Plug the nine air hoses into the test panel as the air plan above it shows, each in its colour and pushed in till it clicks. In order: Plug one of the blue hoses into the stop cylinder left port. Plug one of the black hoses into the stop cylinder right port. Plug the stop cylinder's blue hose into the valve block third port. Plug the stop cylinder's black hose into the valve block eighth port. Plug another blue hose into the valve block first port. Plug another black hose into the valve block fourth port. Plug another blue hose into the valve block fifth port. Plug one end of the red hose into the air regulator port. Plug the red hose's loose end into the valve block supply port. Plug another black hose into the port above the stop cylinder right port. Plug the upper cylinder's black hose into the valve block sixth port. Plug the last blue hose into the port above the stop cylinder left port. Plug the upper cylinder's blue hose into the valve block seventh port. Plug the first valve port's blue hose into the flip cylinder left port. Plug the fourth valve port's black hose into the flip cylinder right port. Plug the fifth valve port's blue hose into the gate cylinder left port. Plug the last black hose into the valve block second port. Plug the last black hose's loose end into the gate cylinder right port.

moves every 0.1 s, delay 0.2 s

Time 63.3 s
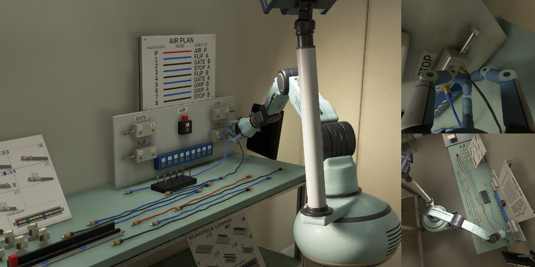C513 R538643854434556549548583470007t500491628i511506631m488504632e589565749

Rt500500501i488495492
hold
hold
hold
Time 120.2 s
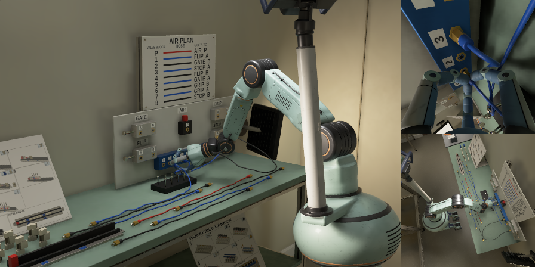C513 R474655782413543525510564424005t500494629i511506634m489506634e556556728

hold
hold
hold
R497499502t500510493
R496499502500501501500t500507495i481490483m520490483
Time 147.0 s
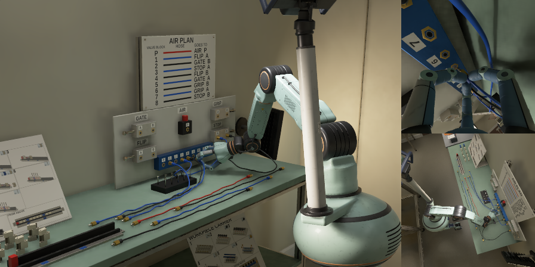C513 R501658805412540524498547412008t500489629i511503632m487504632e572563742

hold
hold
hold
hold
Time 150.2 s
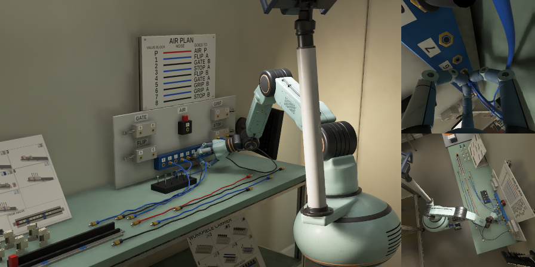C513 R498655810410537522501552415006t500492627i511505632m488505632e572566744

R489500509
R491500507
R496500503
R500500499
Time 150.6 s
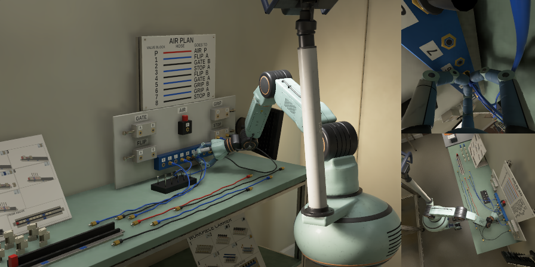C513 R497655811410537522501553415006t500493627i511506632m488506632e571568744

R501499498
hold
hold
hold
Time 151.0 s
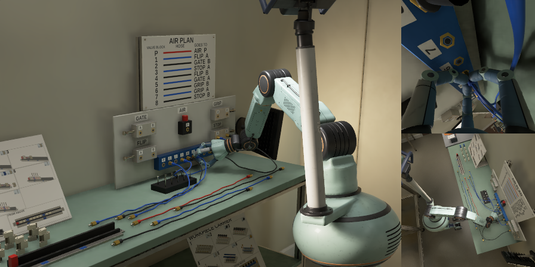C513 R497655811410537522501553415006t500492628i510504632m488505632e571566744

R500500500
hold
hold
hold
Rt500506496i482492485m518492485
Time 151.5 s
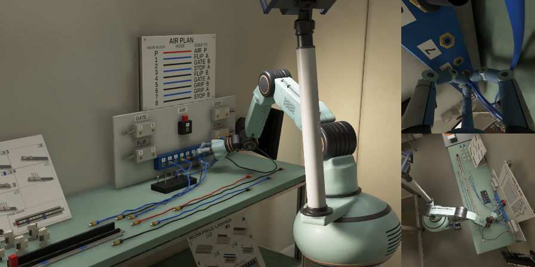C513 R497655811410537522501553415006t500492628i510504632m488504632e571567744

Rt500503498i492496494m508496494
R501499499t500499500i501500500m499500500
Rt500497500i502501500m498501500
Rt500495500i504503500m496503500
Rt500492502i506506500m496505500
Rt500490504i506506500
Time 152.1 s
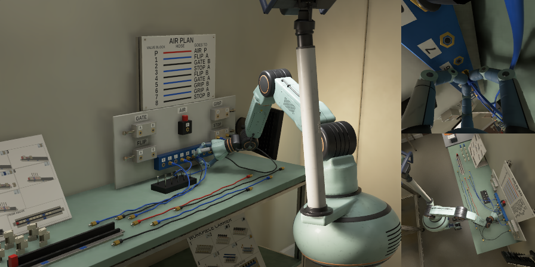C513 R498655811410537522501553415010t500490628i513504633m486504632e572566743

Rt500490505i503504500
Rt500490505m500502500
Rt500490506i499500500
R499499502t500490505
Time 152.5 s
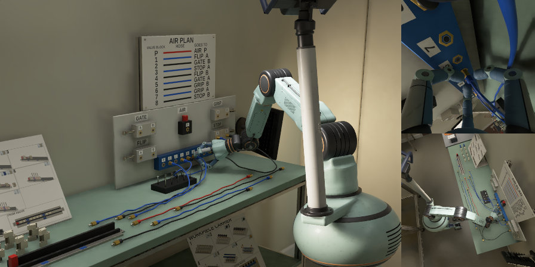C513 R498655810410537522501553415021t500484629i518510633m483509633e572566743

R503496501498504496500t500489505
R508491500496510491500t500490505
R517483493494517486500
R528476485493523482500t500501500
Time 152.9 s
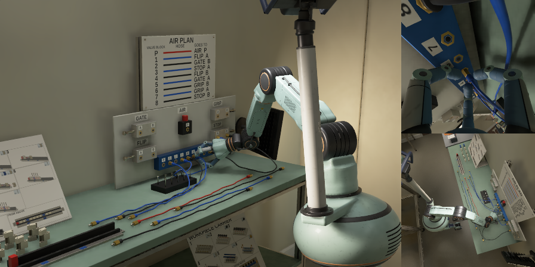C513 R500654810412540526498551414026t500476634i517510632m483510633e572564742

R536468477493525480500t500507498
R540464471493526480500t500508497
R543469468492527480500
R545478466490527480500
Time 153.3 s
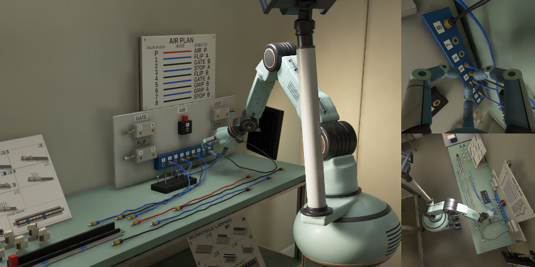C513 R513643804438563547481546413026t500477634i517510632m483510632e573541726

R542493468489525481500
R538507471488523482500
R534519474487521482500
R532525476486520482500
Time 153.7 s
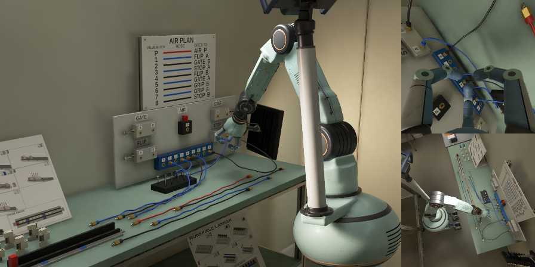C513 R532637790476581553460542418023t500480633i517510632m483510632e577524706

R529528481487519483500
R525529485487517484500
R517525493490513488500
R509518499495507493500
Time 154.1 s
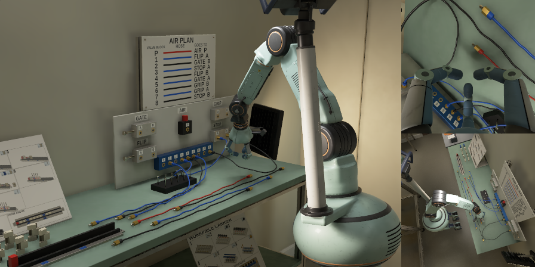C513 R547648781511592538447538425023t500480633i517510632m483510632e574526707

R504510501498503497500
R501504500499501499500
hold
hold
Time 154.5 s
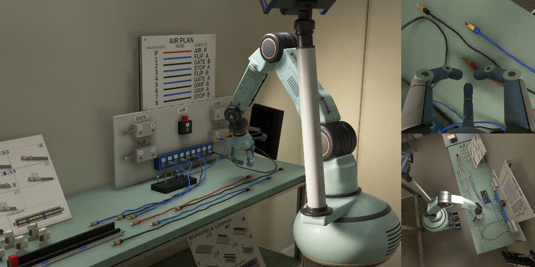C513 R551654780523593530443537427023t500480633i517510632m483510632e569532713

R503509504500501500500
R506519507
R508526509500501500500
R508527509
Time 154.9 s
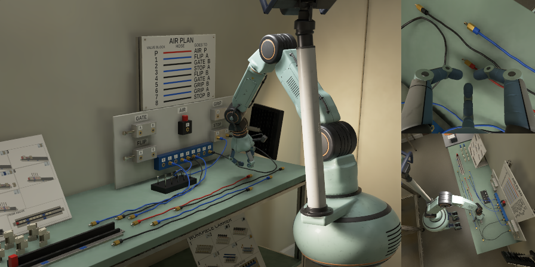C513 R552657781523593529442537428023t500480633i517510632m483510632e569533714

R505521506
R502513503
R498506503502500498500
R494501503504501496500
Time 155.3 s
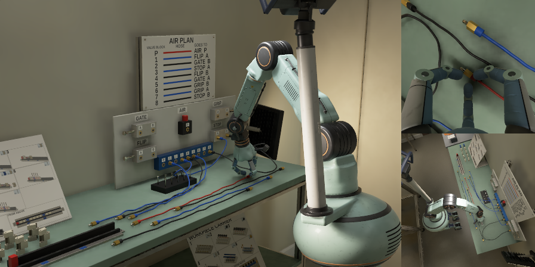C513 R554667784523593529442537428023t500480633i517510632m483510632e567539720

R491499503507500495500
R491499503508500494500
R493500502507500494500
R496500501505500496500
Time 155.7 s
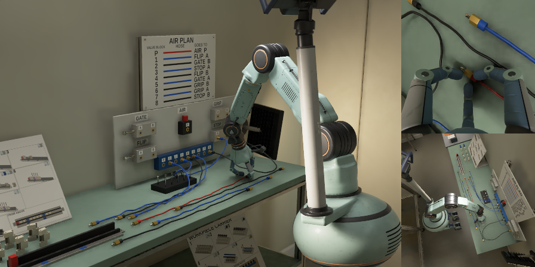C513 R552667785529589536444546431023t500480633i517510632m483510632e563542721

R500500498503500498500
R503500496
R502499497
hold
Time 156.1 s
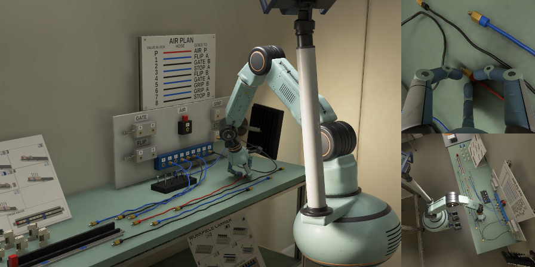C513 R551667785533585541446553434023t500480633i517510632m483510632e560544720

R500500499
hold
R500501500500499500500
R499506501500494500500
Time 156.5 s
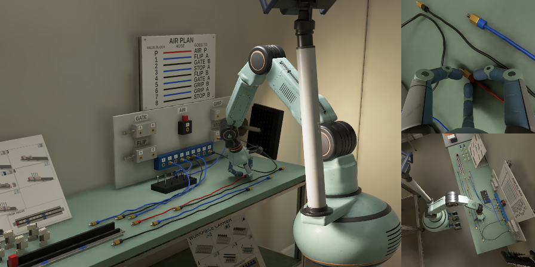C513 R551667785533585541446553434023t500480633i517510632m483510632e560543719

R499510501500490500500t500504500i496498500m504497500
R499508500500492500500
R500506499t500504500i496499501m504499501
R500506500t500499500i496499501m505499501
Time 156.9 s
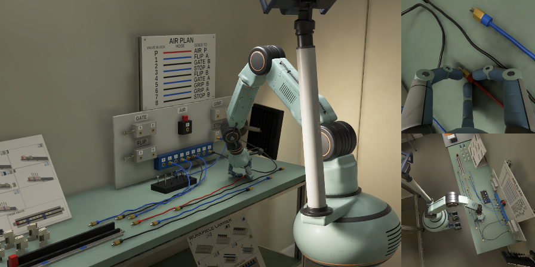C513 R550669785529585544453553429019t500482633i515507632m484507632e560543720

R500507500i496499500m505499500
Ri500502500m505499500
Rt500502499i497501499m503501499
R501502501t500505497i495501497m505501497
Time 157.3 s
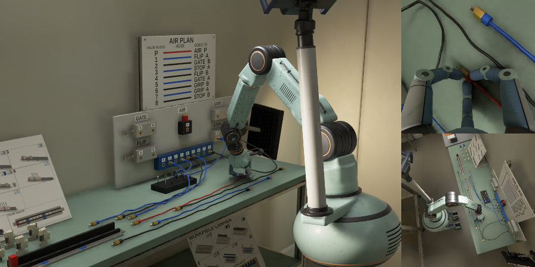C513 R550669785529585544454553429014t500481633i513504632m488504633e560543720

R500496500t500505498m504501497
R499488498i495500498
R497482496i494499497m505499497
R497481495t500501500i493498497m506498496
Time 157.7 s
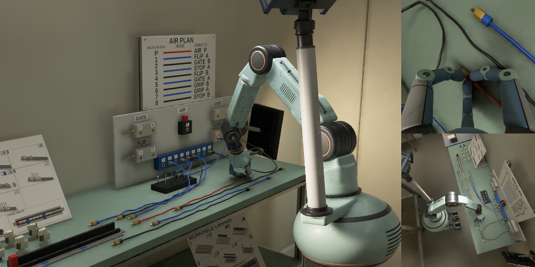C513 R550668785529585544454553429011t500485631i513505632m489505632e560543719

R498484496t500502499i493498496m507498495
R498490498i492497496m508498495
Rt500502499i492497495m509497495
Rt500502499i491497494m510497494
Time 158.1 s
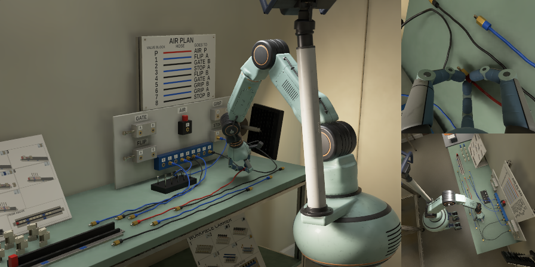C513 R549661783529585544454553429010t500486630i512505632m488504632e562538715

Rt500502499i490497493m511497493
Rt500503499i489497493m511497492
Ri488497492m512496492
Rt500503499i488496492
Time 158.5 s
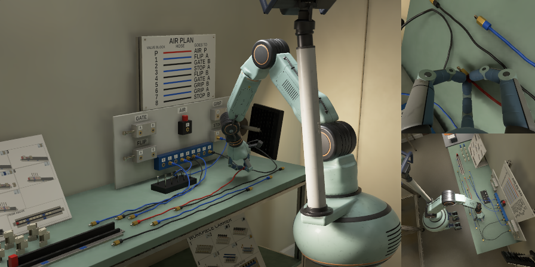C513 R549660783529585544454553429009t500487629i512504632m489504632e563537715

Ri488495491m512495491
R500495500500497501500t500503498
R499485500500493504500
R495476501499487506500
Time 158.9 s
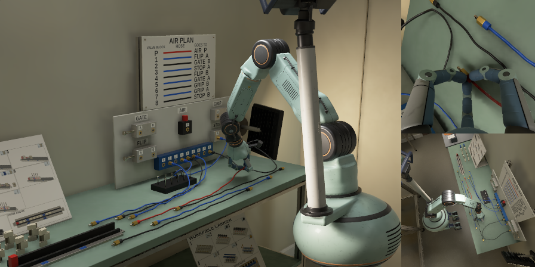C513 R549660783528585544454553429009t500488629i512504632m489504632e563537715

R488470503500481508500
R481470505501478509500
R474473506502477509500
R470475507504477508500
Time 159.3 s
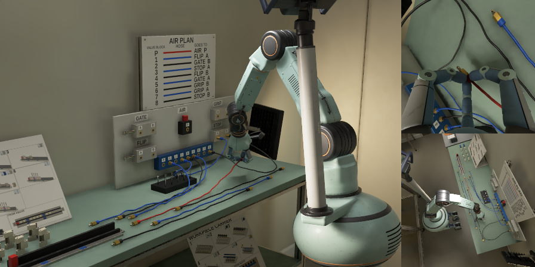C513 R545650784510587549466549420008t500488629i512504632m489504632e569530709

R470477508506477507500
R470477508507477507500
R469477508507477507500
R470478508508477506500
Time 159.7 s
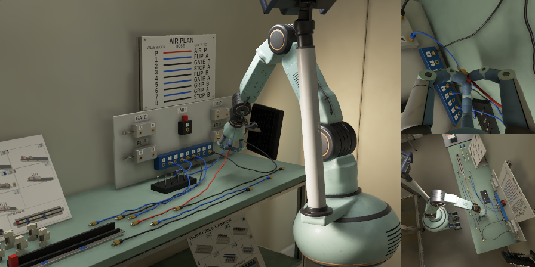C513 R531639787482583553490552415008t500488629i512504632m489503632e575524704

R471478508509479505500
R471478508511480505500
R472479508512480506500t500503499m513496490
R471480509513480506500
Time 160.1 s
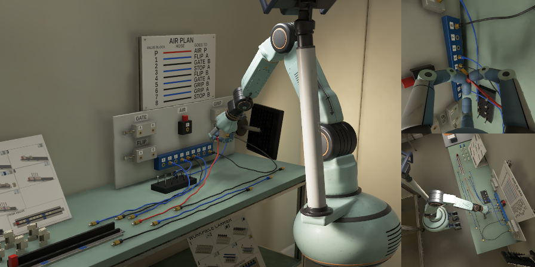C513 R518629790459574553512562423008t500488629i512504632m489503632e577523704

R471483509513480505500
R472492510512482504500
R476509512508487503500
R482519512504492502500
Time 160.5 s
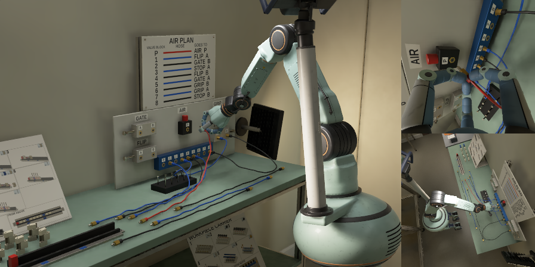C513 R504621793438560551528577442008t500488629i512504632m489503632e576525706

R488515510503495501500
R492507506502497501500
hold
hold
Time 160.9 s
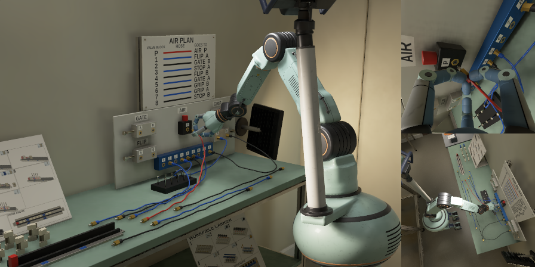C513 R497626798432556547533581451008t500488629i512504632m489503632e572531714

hold
hold
hold
hold
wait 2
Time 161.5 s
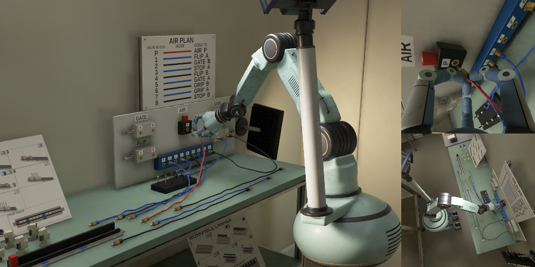C513 R496626798431555547532581452008t500488629i512504632m489503632e571532715

hold
R498500503501499500500
R496501505501498500500
R495501506501498500500
R494500506m513497490
R495498505
R497497503
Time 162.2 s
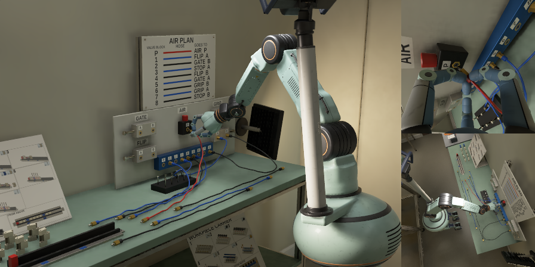C513 R495627800430555546534582453008t500488629i512504632m489503632e571534716

R498495503
R498494503
R498494503
R498495503i487496491m513496491
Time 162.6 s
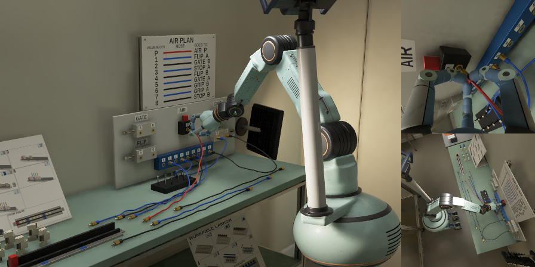C513 R493626801430555546534582453008t500489629i512504632m489505632e570534717

hold
R498498502t500501499m512496492
hold
hold
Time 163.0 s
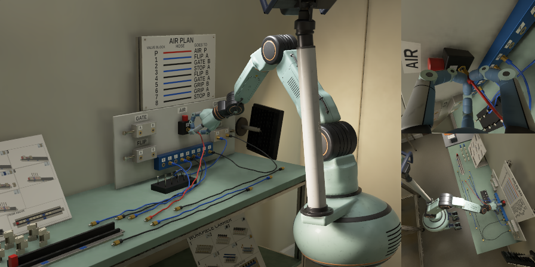C513 R493624802430555546534582453008t500489629i513504632m489505631e571534716

Ri486497491
hold
hold
hold
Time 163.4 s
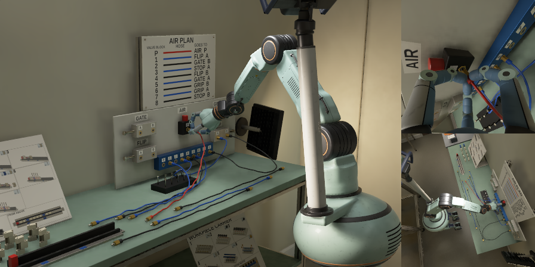C513 R493624802430555546534582453008t500489629i512504632m489505631e571534716

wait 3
Ri486498491
hold
Rt500505496i480495485m517492487
R497498501t500508495i478493483m520491484
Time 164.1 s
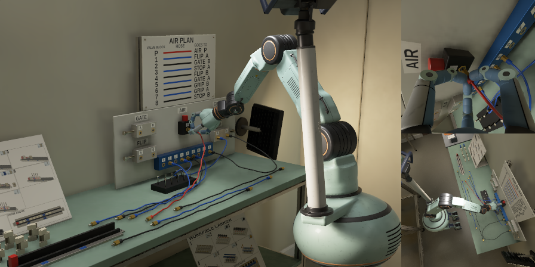C513 R493624802430555546534582453008t500489629i512504632m489505631e571534716

R496498501i478493482m521491483
R495498503
R494498505
R492499506
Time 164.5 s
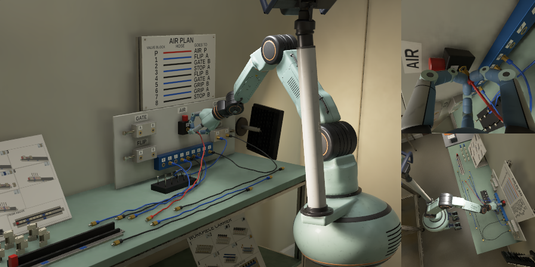C513 R493624802430555546534582453007t500491628i512505631m489505632e570534716

R489499508t500506495
R487499510
R488499510i480489483m521489482
R489500508
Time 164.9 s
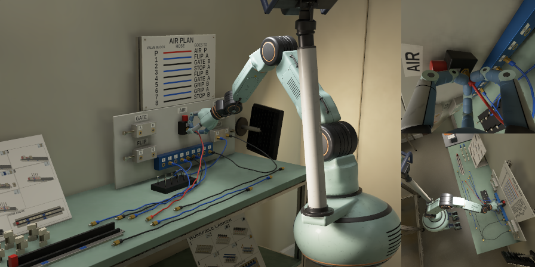C513 R491624804430555546534582453006t500492627i511506631m489505632e570535717

R493500505
R498500500
R501500498
R501500498
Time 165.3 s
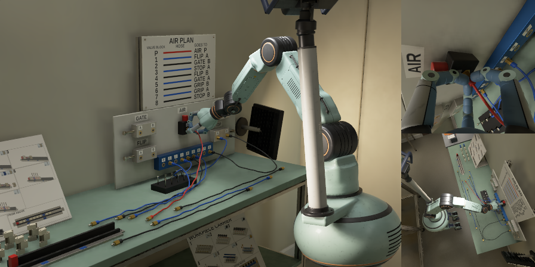C513 R491624804430554546533582454006t500493627i511507632m489506632e569536718

hold
hold
hold
hold
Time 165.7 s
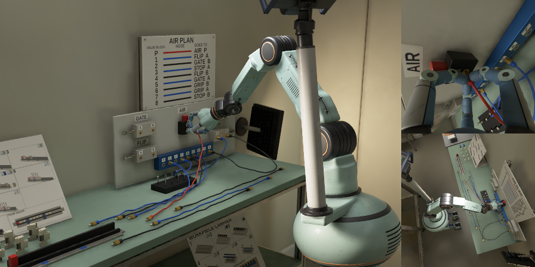C513 R491624804430554546533582454006t500491627i511505632m489504632e570535717

Rt500504498i488494491m512495491
Rt500500499i499499499m502499499
Rt500498500i501501500m499501500
Rt500496500i503503500m497503500
Rt500493502i505504500m494505500
Rt500490504i504504500m494505500
Rt500489505m497504500
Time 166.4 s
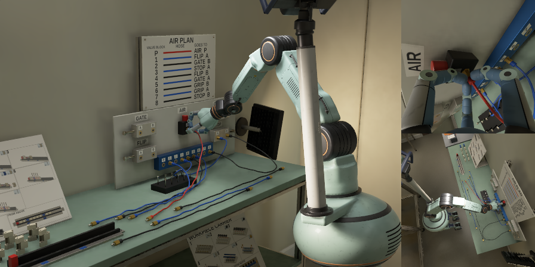C513 R491623803430554546533582454011t500489627i514506632m487505632e570535717

Rt500489505i501502500
Rt500491504
R499501501t500492505
R501498499500499499500
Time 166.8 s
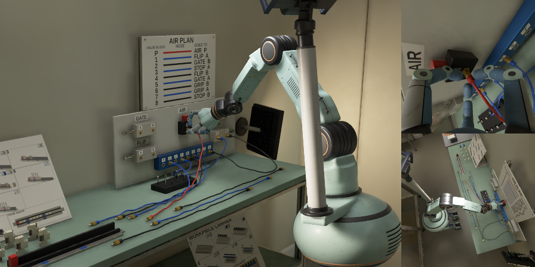C513 R492623803430554546533582454023t500481630i517510633m483510632e570535717

R505493496501497498500
R508488487503494496500t500496503
R509484472504490494500t500503500
R505484457504486493500t500506498
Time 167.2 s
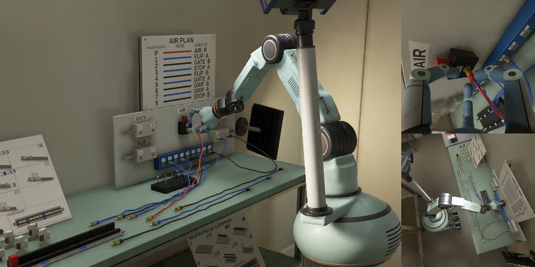C513 R493621802429555545536582456028t500474635i517510632m483510632e571533716

R495490447503483494500t500506497
R487497443502482494500
R485502442501481494500
R485505440501480494500
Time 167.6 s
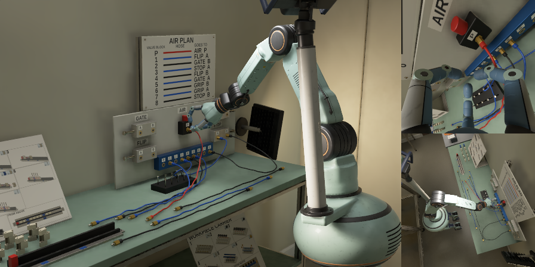C513 R493616782426559533551581470024t500479633i517510632m483510632e576525706

R486508441501480494500
R486511442501479494500
R485513442500479494500
R485515442500478494500
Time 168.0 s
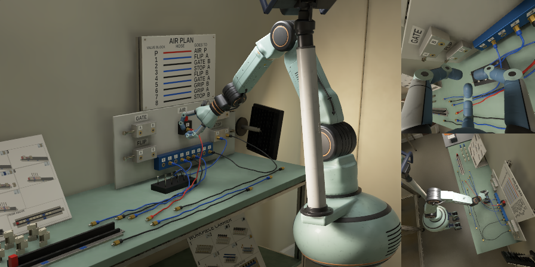C513 R487618756425565514564576489024t500480633i517510632m483510632e576521699

R485516442501477494500
R486517444501478494500
R486518444501478494500
R485519444501477495500
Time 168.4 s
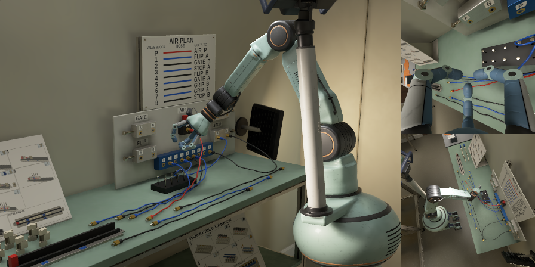C513 R481625731430571492570570512024t500480633i517510632m483510632e573521695

R485520444501476495500
R486522445502476495500
R486525446502476495500
R486527447502476495500
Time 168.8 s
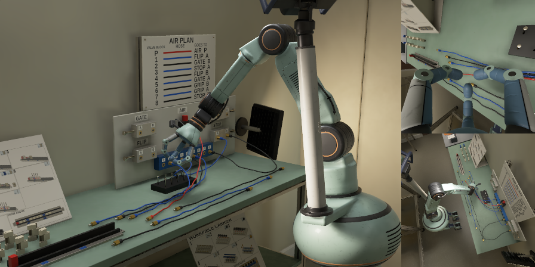C513 R475634707443577472567564538024t500480633i517510632m483510632e565524693

R486529448502476496500
R487530452502478496500
R488531457503479496500
R489528466503483497500
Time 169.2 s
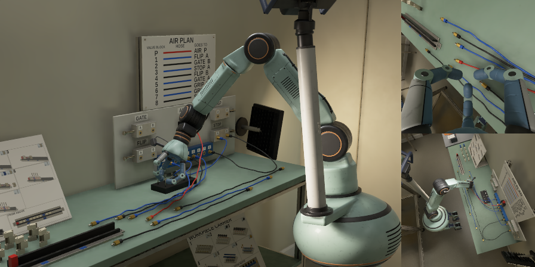C513 R469646683461582458554557562024t500480633i517510632m483510632e552532691

R492520479501490499500
R496512490500495499500
R499505497500498500500
hold
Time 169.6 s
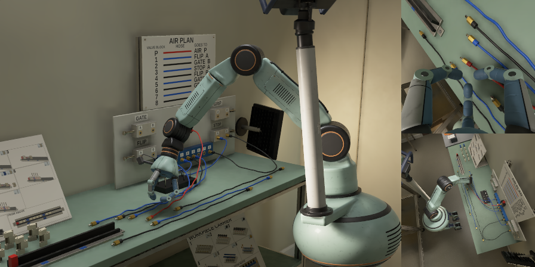C513 R465656671474585454541553574024t500480633i517510632m483510632e541541687

R500500500
hold
R498504498500499500500
R496512493500498500500
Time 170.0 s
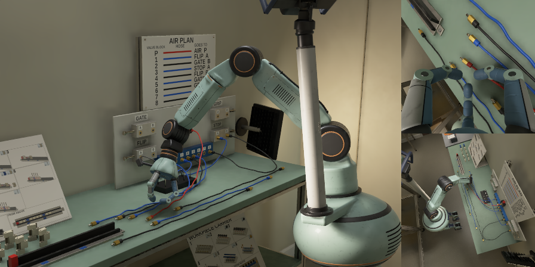C513 R465657670475585453540553575024t500480633i517510632m483510632e540542687

R493519488500497500500
R492524486500496500500
R493524488500497500500
R496518493
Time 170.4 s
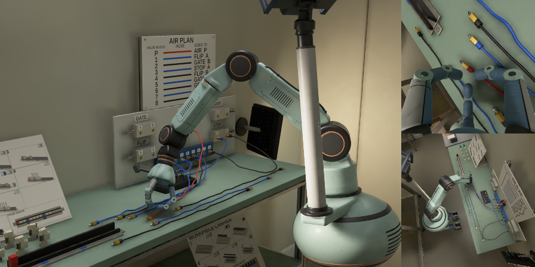C513 R463663667477585453538553576024t500480633i517510632m483510632e536545686

R499510497t500504500i496498500m504498500
R500505499
R499505499t500504500i496499501
R499505499t500504500i496499501m504499501
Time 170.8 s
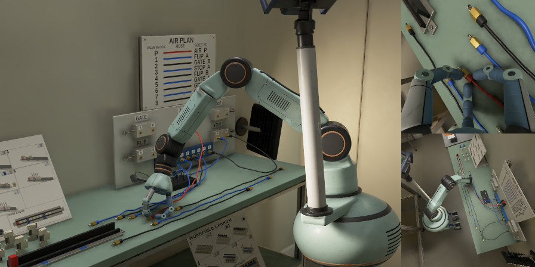C513 R462669664477585452536553577020t500482633i516508632m484508632e532551685

R499506499t500499500i496499501m504499501
Ri495499500m504499500
R500504500i499501500m501501500
R500499499t500504499i495500497m505500497
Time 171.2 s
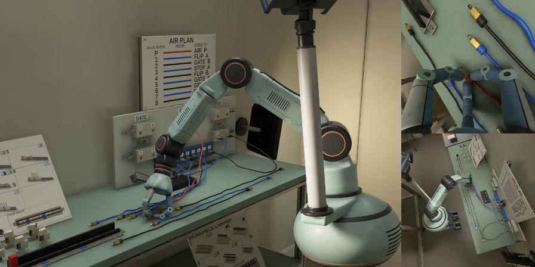C513 R461669664477585452536553577013t500483632i513505633m487505633e532551685

R501492501
R502484503i494499497m505499497
R502480505t500502499i494498496m506498496
R502482505t500502499i493497496m507498496
